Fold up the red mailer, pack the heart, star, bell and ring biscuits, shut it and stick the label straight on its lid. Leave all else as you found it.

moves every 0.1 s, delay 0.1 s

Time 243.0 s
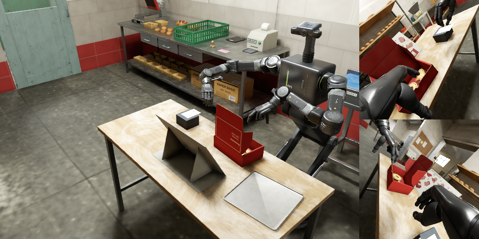C531 R546725678499591459500459409019t515530625i521564625m504564625r488565621l473567610e594698777 L609731627486599499598514510096t515511623i524397625m506396625r490460566l479461560e683697562

R528471456503510503500l500505499
R527471456503510502500m500502500
R526472457503510502500
R526472457503510502500
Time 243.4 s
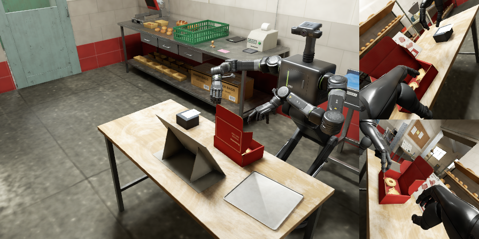C531 R555715663491593464490463408029t515525624i521569625m504569625r488570621l473571609e591696773 L610731627486599499598514510096t515511623i524397625m506396625r490460566l479461560e683697562

R527472457503510502500
R527472457503510503500
R527471457503510503500e478490450
R527472457503510502500e480486444
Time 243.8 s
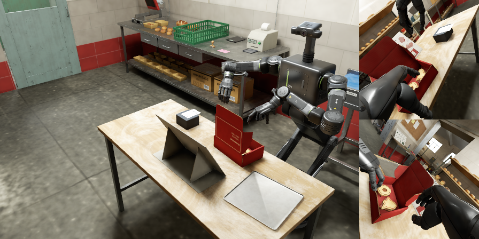C531 R566704646484594470479467408030t515524624i521569625m504569625r488570621l473572609e583694758 L610731627486599499598514510096t515511623i524397625m506396625r490460566l479461560e683697562

R527471457503510502500e483483440 L502499497
R527472456503510503500 L505502481500501500500
R524472456504511503500 L509506463
R517473452504513503500 L511508452500502500500
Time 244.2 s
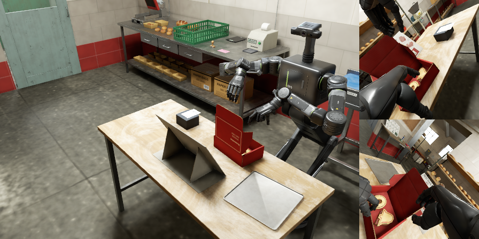C531 R576693629477595477467470411030t515524624i521569625m504569625r488570621l473572609e576688734 L610732622486599499599514509096t515511623i524397625m506396625r490460566l479461560e685697561

R506475451505515504500 L511508451e551493484
R491480452506516504500 L510508452500502500500
R477483455506517505500 L510508453500502500500
R467488459506517505500 L510508454500502500500
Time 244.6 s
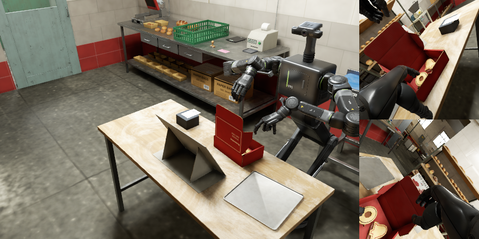C531 R574684607468594492447475419030t515524624i521569625m504569625r488570621l473572609e580674700 L615736599486599499599514506096t515511623i524397625m506396625r490460566l479461560e710695554

R464491462505517505500 L509508455
R468502469504514504500 L507512464499501500500
R475514477503510503500 L505516475
R485527489501506502500e507508487 L503519489500501500500
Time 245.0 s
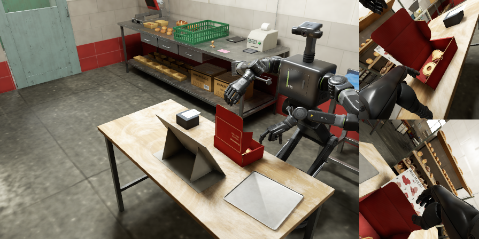C531 R563683594463593505434478429030t515524624i521569625m504569625r488570621l473572609e588668686 L618741585486599499599514505096t515511623i524397625m506396625r490460566l479461560e720693553

R493532498 L501519497
R497524503 L500512502
R499509503
L501501502
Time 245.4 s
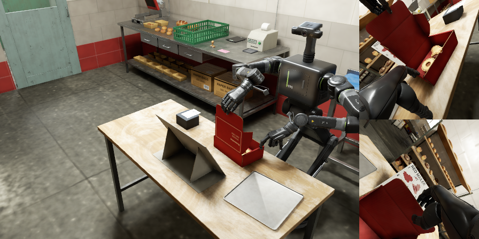C531 R560693592462592507431477431030t515524624i521569625m504569625r488570621l473572609e589673683 L619747583486599500599514504096t515511623i523397625m506396625r490460566l479461560e722696554

hold
hold
Li501499500
hold
R499500503
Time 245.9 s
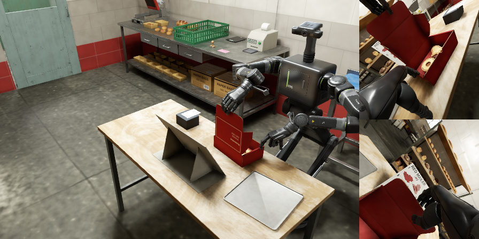C531 R560693592462592507432477431030t515524624i521569625m504569625r488570621l473572609e589673683 L619747583485599500599515504096t515511623i524396625m506396625r490460566l479461560e723696554

R498500504
hold
hold
hold
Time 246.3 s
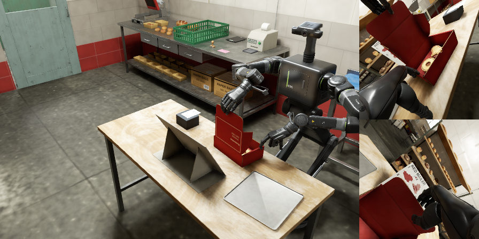C531 R560693593462592507431477431030t515524624i521569625m504569625r488570621l473572609e588673684 L619747583485599500599515504096t515511623i524396625m506396625r490460566l479461560e723696554

Rt500505500i500496500m500496500r500496500l500496500
Rt500506500i500495500m500495500l500495500
Rt500506500i500495500m500495500r500496500l500495500
Rt500505500i500495500m500495500r500496500l500496500
Rt500504500i500495500m500495500r500496500l500496500
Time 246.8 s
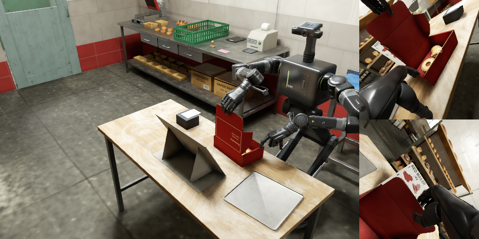C531 R560693593462592507432477431020t515530624i521565625m504565625r488566621l473567609e588673684 L619747583485599500599515504096t515511623i524395625m506396625r490460566l479461560e723696554

Rt500504500i500495500m500495500r500496500l500496500
Rt500505500i500495500m500495500r500496500l500496500
Rt500505500i500494500m500495500r500496500l499496500
Rt500505500i500494500m500495500r500496500l499496500
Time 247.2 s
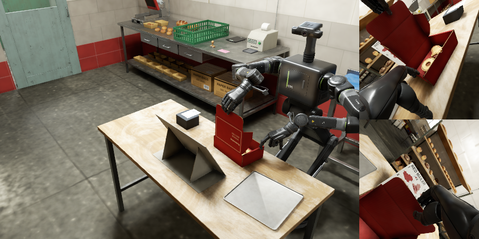C531 R560693593462592507432477431007t515536625i521558626m504558625r488560621l473561609e588673684 L619747583485599500599515504096t515511623i524395625m506396625r490460566l479461560e723696554

Rt500505500i500494500m500495500r500496500l500496500 Li500501500
Rt500501499i500498499m500497500r500495500l500495500 L500501502
Rt501512496i499492497m500498499r500492500l500493500
Rt503525489i499486494m501496497
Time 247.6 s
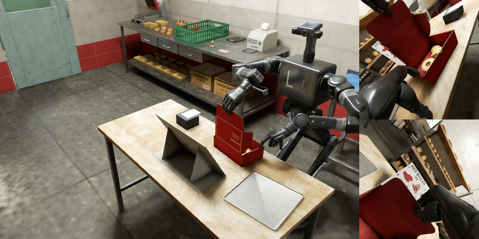C531 R560693593462592507432477431001t515538625i521554626m504553626r488555621l472557609e588673684 L619747583485599500599515504096t515511623i524396625m506396625r490460566l479461560e722696554

Rt505535481i499480490m501493495
Rm501492495r501495498
Rt504533482i499479489m500491495r501494497l500498500 L500501501
Rt504532483i500478490r501493497 Li500503501
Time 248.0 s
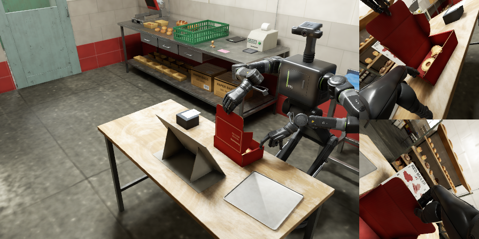C531 R560694593462592507432477431000t515542623i519554625m505553625r487551622l472551609e588673684 L619747583485599500599515504096t515511623i524396624m506396625r490460566l479461560e722696554

Rr501494497 L501502502i500504501
R499498500498500503500m501491496 L501502502i500505501
R495499498495500509500 Li500506501
R494501498492500514500 Li500508502
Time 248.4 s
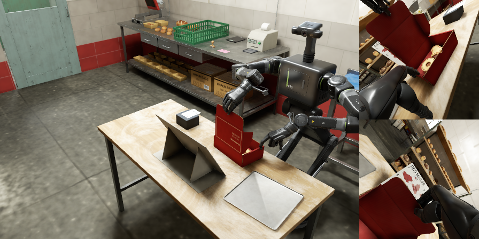C531 R559693592460591505432474431000t516541624i522554626m504553625r487551622l472550609e588673684 L619747583485599500599515504096t515511623i523397625m506396625r490460566l479461560e723696554

R497502501490500516500 Li500508502
R502504504489500517500 Li500510503
R506506506489500517500 Li500511503
R507509507489501517500e495513509 Li500512503
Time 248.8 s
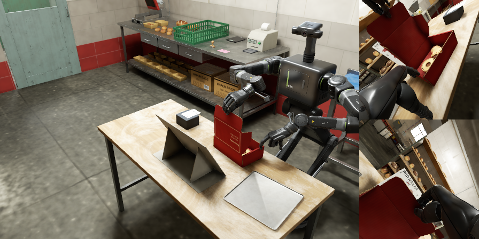C531 R559694592438578491442448437000t516541624i522554626m505553625r487552622l472550609e585679689 L618747583484599500599516504096t515511623i524399625m506396625r490460566l479461560e723696554

R506513506490501516500r502492496
R504518505490500517500
R501524504490500517500 Li500511502
R499530502490500516500
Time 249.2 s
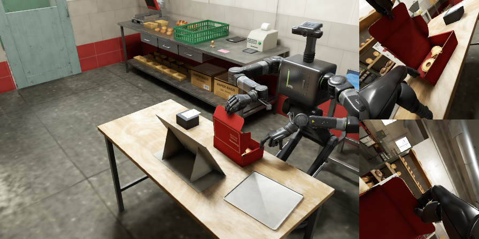C531 R561696593424562482455429445000t516542624i522554626m505553625r488552622l472550609e584683691 L618747583484599499599516504096t515511623i523399626m506396625r490460566l479461560e722696554

R498532501490501516500
R497533501491501516500t502531483r500495497e506524495
R497533500491500516500
R497528500492500513500i497476488r500498499
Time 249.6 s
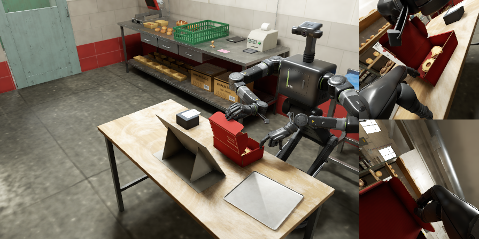C531 R560706593412540475473414457000t517542624i522555626m505552624r488548620l472549609e585693691 L618747583484599500599516504096t515511623i523400626m506396625r490460566l479461560e722696554

R498519501496500507500
R504508504499500502500m500493497r500500501
R515499511500501501500i497477489
R526497518499501502500e497500505
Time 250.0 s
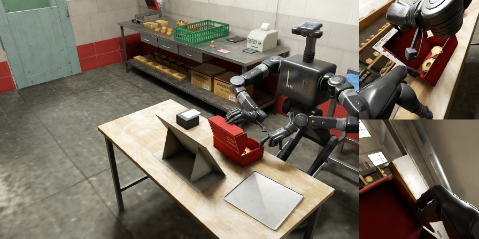C531 R562710594408527472484408464000t517541624i522555626m505552625r488547620l472549609e587699690 L618747583484599500599516504096t515511623i523400626m506396625r490460566l479461560e722696554

R531497521499501503500e498501504
R532500521499500503500e499507505
R532504520499500503500t500532483i497476489m500494497r500499499e502519507
R532509521499500503500e506530509
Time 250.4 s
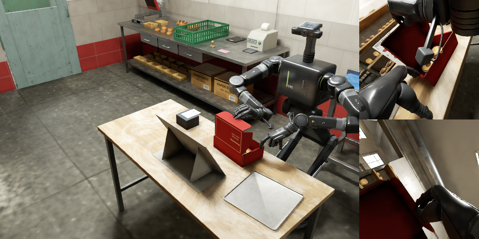C531 R575709602407521470489406467000t517541624i522555626m505551625r488546620l472549609e586702693 L618747583484599500599516504096t515511623i523400626m506396625r490460566l479461560e723696554

R532511520499501504500e509535510
R531514520498501504500e512538510
R529518519498501504500e515540510
R528522519498501504500e518542512
